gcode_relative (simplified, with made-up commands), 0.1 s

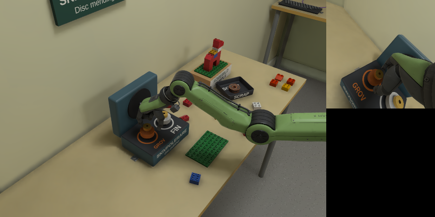R 760 -115 110, 0 0 -100, 100 8 0, 29, tips 15 16 124, 15 77 125, 7 43 73, -10 40 65. Base. Camera 452 597 848, 26 -72 -65, -94 -35 0

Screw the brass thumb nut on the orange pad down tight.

G91 G1 X-9.7 Y-1.3 Z0.3 A0.0 B0.0 C-0.2 S28.8
